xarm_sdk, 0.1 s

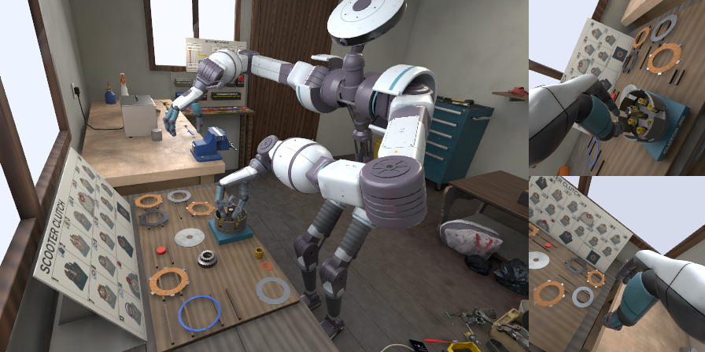R 600 -367 286, 0 1 -100, 100 0 0, 86, tips 22 5 153, 30 111 155, 6 112 154. L 590 19 113, 27 31 -91, -85 51 -8, 6, tips 21 -39 153, 24 -76 155, 9 -55 93. Base. Camera 953 734 647, -51 -74 -44, -84 53 8
right.set_servo_cartesian([599.9, -367.0, 286.1, -180.0, -0.5, 89.7])
right.set_gripper_position(614)
right.move_thumb(21.7, 4.9, 153.3)
right.move_index(29.9, 110.9, 154.8)
right.move_middle(5.8, 111.7, 154.4)
left.set_servo_cartesian([590.0, 19.3, 113.3, -174.8, 23.7, -118.9])
left.set_gripper_position(40)
left.move_thumb(21.1, -39.5, 152.8)
left.move_index(23.5, -76.4, 155.0)
left.move_middle(8.7, -54.6, 92.6)
base.move(0.0, 0.0, 0.0)

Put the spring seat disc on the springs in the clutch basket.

right.set_servo_cartesian([599.9, -367.0, 286.2, -180.0, -0.6, 89.9])
right.set_gripper_position(616)
right.move_thumb(21.8, 4.9, 153.2)
right.move_index(29.9, 110.6, 154.7)
right.move_middle(5.8, 112.0, 154.3)
left.set_servo_cartesian([590.0, 19.1, 118.9, -174.9, 23.8, -118.9])
left.set_gripper_position(41)
left.move_thumb(21.2, -39.2, 152.9)
left.move_index(24.0, -75.5, 154.9)
left.move_middle(8.7, -54.7, 92.8)
base.move(0.0, -0.1, 0.0)
